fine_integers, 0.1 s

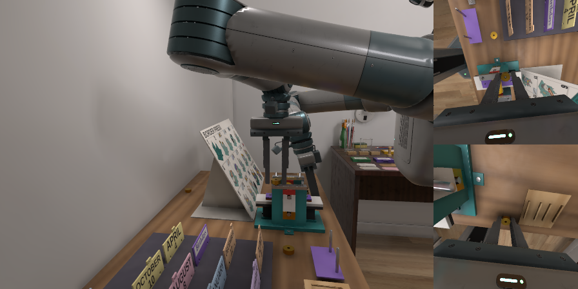R 328 -124 16, -25 -4 -97, 17 -99 0, 25. L 421 81 139, 0 0 -100, 98 21 0, 31. Camera 281 793 363, 39 -90 -17, -92 -39 -3
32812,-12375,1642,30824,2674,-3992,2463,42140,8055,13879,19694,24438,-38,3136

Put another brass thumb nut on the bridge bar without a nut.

32819,-12344,1650,30827,2672,-3980,0,42084,8082,13839,11762,29102,-29,3937
